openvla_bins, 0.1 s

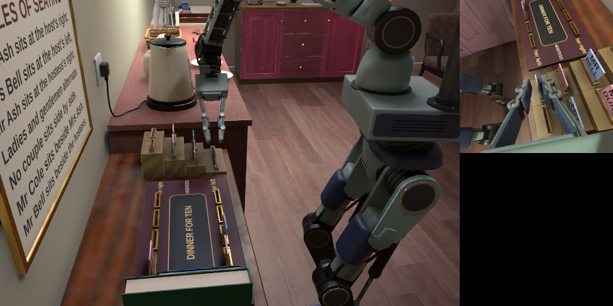R -44 -51 1096, 7 96 -28, -99 4 -11, 22. Base. Camera 483, 1 -89 -46

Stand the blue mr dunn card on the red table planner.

128 135 132 128 128 128 41 128 128 128
